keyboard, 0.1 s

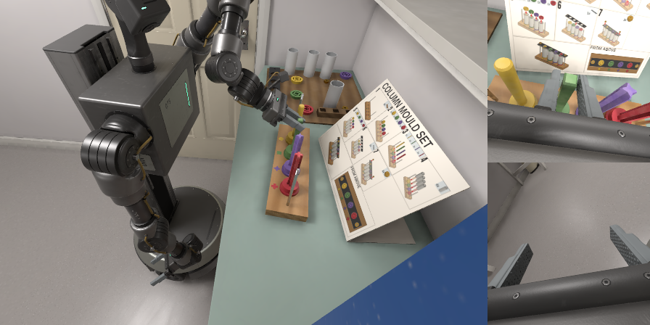R -374 1120 347, -81 37 -46, -32 39 87, 110. L 185 456 577, 85 50 -17, -19 0 -98, 24. Base. Camera 1487, 2 74 67, 100 -2 0

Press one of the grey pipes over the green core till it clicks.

L> r7
